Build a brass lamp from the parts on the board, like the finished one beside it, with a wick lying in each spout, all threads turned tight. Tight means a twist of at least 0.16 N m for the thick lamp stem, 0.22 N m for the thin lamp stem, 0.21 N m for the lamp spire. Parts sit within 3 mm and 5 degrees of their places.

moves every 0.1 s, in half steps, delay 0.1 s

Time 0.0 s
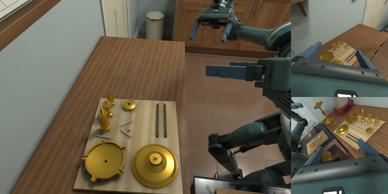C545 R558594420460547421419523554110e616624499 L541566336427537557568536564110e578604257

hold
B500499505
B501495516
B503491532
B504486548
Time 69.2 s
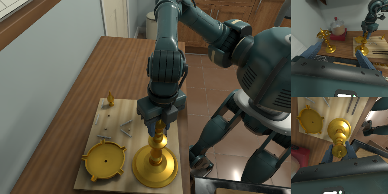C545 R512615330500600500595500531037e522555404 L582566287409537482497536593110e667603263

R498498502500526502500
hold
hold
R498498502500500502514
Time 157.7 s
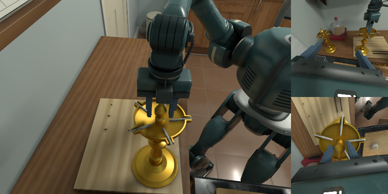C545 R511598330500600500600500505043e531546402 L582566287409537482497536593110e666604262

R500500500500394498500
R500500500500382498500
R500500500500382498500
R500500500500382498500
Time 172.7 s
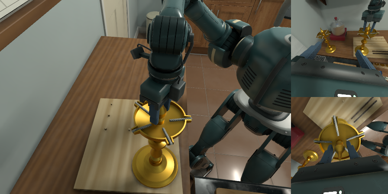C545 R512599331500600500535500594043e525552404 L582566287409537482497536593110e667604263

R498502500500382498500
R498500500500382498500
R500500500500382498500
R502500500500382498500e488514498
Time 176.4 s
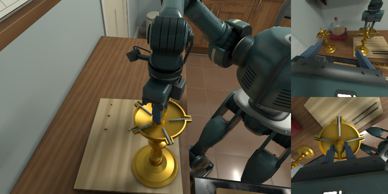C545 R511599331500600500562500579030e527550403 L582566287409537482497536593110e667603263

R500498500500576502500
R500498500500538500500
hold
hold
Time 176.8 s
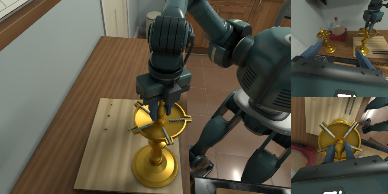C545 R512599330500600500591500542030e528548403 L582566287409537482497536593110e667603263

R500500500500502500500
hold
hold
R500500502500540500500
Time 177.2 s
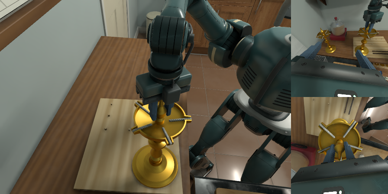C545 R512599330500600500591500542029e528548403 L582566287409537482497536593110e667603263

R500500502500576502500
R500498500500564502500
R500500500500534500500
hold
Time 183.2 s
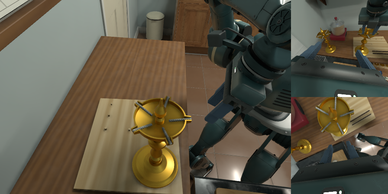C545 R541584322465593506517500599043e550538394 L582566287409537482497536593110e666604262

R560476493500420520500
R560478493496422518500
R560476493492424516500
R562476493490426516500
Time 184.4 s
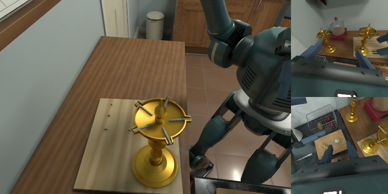C545 R577571319481573434404500527043e540536413 L582566287409537482497536593110e667603263

hold
hold
hold
hold
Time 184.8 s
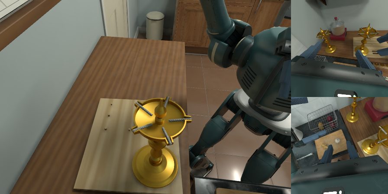C545 R577571319481573434404500527043e540536413 L582566287409537482497536593110e667603263

hold
hold
hold
hold
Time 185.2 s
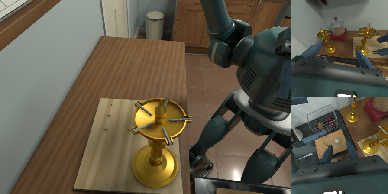C545 R577571319481573434404500527043e540536413 L582566287409537482497536593110e667603263

done
